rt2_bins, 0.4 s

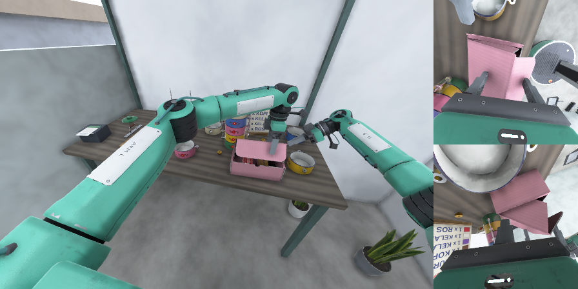R 763 -192 130, -10 78 -61, -98 3 19, 0. L 671 -90 166, -9 0 -100, -100 -4 9, 80. Base. Camera 141 18 536, 78 19 -60, 23 -97 0

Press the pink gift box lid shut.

0 159 131 120 92 97 146 255 128 128 128 128 128 128 72 128 128 128
